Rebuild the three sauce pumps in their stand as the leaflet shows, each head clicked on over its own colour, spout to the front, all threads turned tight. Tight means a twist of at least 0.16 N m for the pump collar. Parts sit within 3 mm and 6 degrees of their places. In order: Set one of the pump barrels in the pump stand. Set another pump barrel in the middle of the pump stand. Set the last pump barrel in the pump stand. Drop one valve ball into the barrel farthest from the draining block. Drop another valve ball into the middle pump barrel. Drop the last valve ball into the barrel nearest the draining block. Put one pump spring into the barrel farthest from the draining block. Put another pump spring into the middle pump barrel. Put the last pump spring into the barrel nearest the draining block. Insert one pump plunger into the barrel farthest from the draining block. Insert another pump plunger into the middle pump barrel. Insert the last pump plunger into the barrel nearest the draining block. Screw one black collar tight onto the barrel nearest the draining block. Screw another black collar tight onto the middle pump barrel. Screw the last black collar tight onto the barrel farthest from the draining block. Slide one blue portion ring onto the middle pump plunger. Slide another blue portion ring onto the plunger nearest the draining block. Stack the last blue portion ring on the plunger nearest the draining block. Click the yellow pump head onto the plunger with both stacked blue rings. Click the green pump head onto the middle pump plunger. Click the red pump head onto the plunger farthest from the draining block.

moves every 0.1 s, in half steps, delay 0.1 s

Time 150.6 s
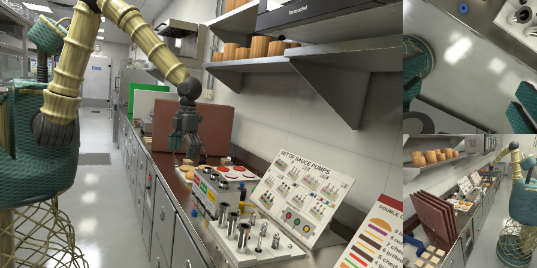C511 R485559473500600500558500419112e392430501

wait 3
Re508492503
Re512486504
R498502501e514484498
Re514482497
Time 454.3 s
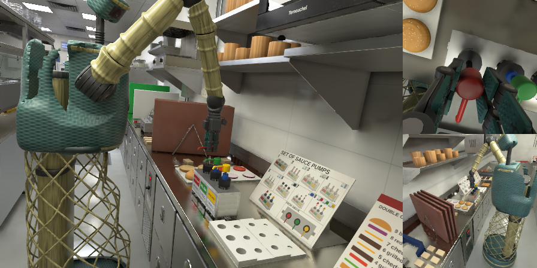C511 R515573559500600500535500406031e475415507

Re505504502
R500498500
hold
R501502502
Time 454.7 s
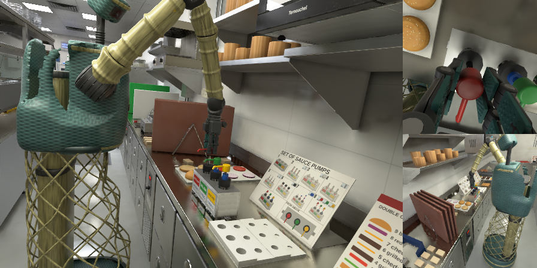C511 R515574559500600500535500406031e477416508

R502512504
R501522502
R500524500
R498522501
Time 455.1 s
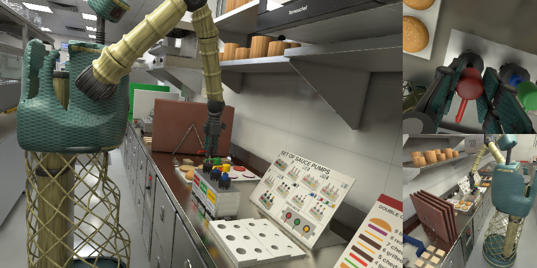C511 R516578560499600500535500406031e478417509

R498522501
R500522500
R500520500e510512509
Re506508504
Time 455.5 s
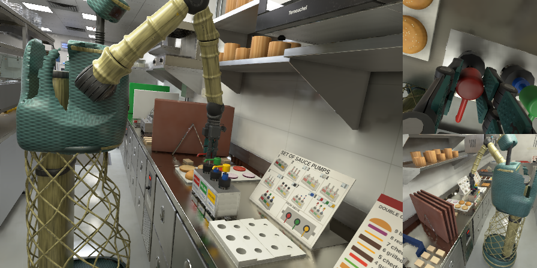C511 R516581560500600500535500406031e480419512

hold
hold
R499500498
R499488498
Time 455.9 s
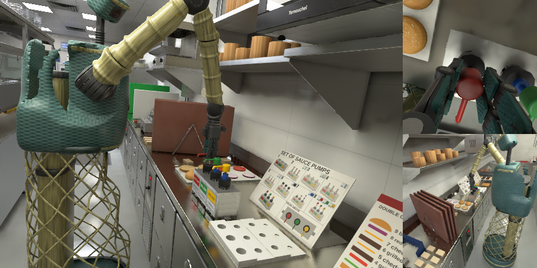C511 R516581560500600500535500406031e480419512

R500480500
R498476501
R498482501
R501490502
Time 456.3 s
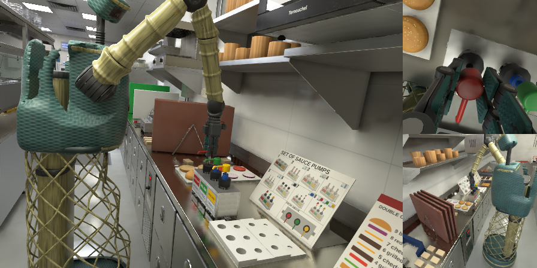C511 R515577560500600500535500406031e478418510

R501494502
R500494500
hold
hold
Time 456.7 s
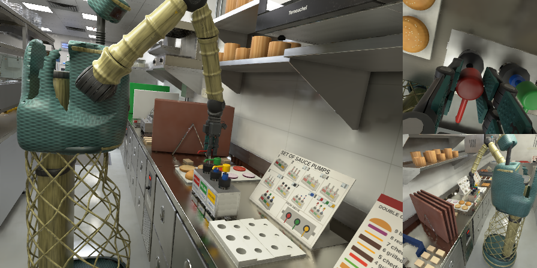C511 R516577560499600500535500406031e478417509

R498506501e505504502
R498516501e509508507
R500520500e512510513
R500518500e511508511
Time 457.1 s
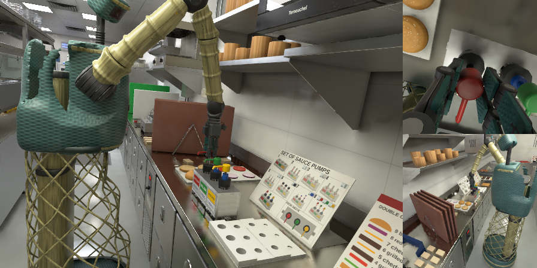C511 R515579560500600500535500406031e479418510

R500510500e507506508
R498506501499500498519e502502506
Re502502504
R500504500500500500500
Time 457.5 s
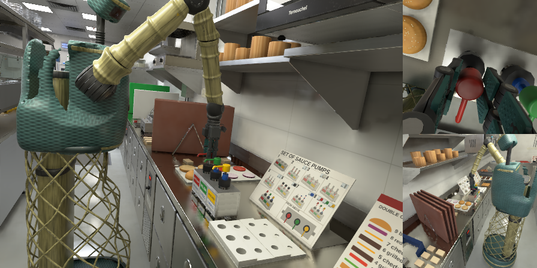C511 R515581560500600500535500406039e480419512

hold
hold
hold
hold
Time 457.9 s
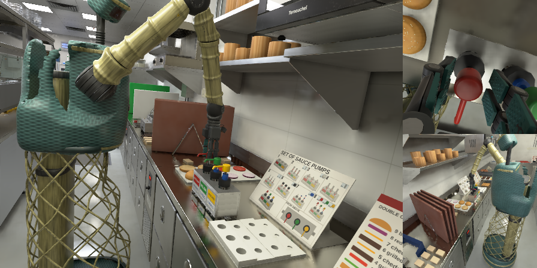C511 R516581560500600500535500406050e481420511

R498468501
R497436497500500500514
R486422476
R472426451500500500540
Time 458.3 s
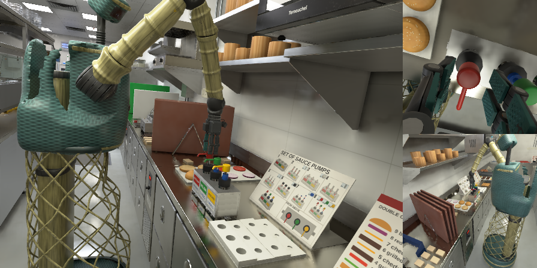C511 R515572559500600500535500406056e476416508

R461442430500500500535
R454462417498500501533e435472419
R451472412e434480417
R452474414e431482420
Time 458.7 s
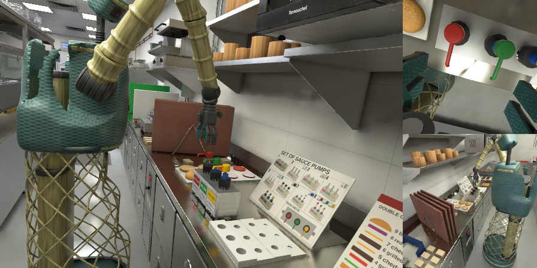C511 R506561543501600500535500406110e462408491

R458478424e438486432
R468482442e449490449
R483490468e470494473
Re491496495
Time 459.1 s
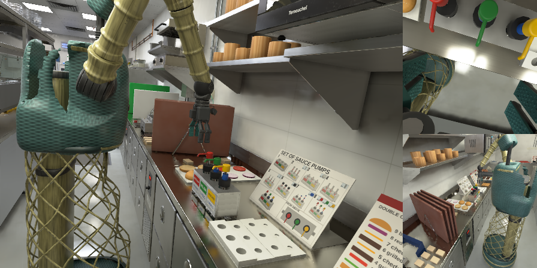C511 R498557528501600500535500406110e448405476

hold
R501500502
R497500499500500500500
hold
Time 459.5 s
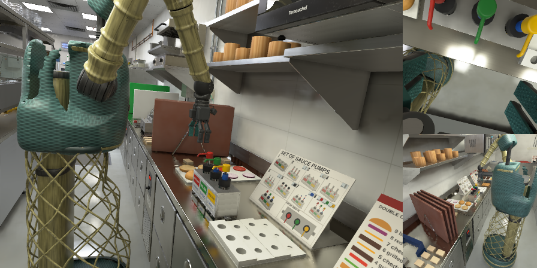C511 R498557528500600500535500406110e447404475

R500500500
hold
hold
hold
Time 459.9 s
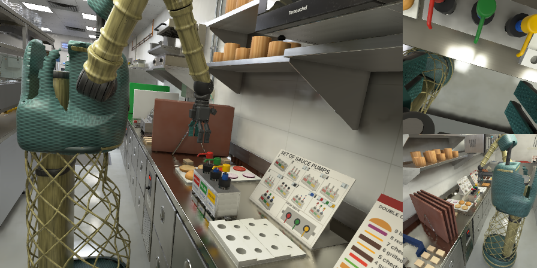C511 R498557528500600500535500406110e447405475

hold
hold
hold
hold
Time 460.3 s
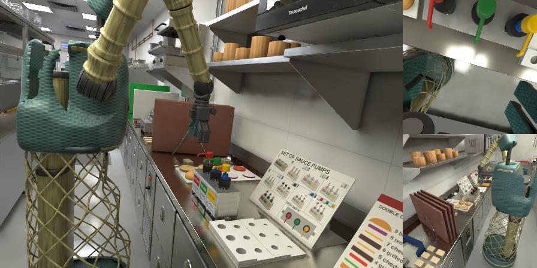C511 R498557528500600500535500406110e447405475

hold
hold
hold
hold
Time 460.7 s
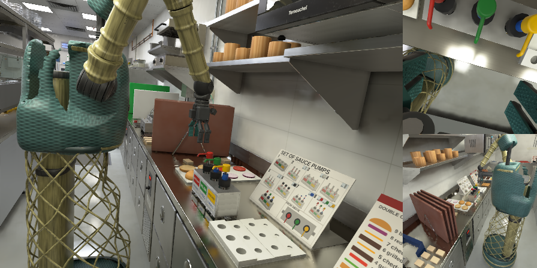C511 R498557528500600500535500406110e447405475

done
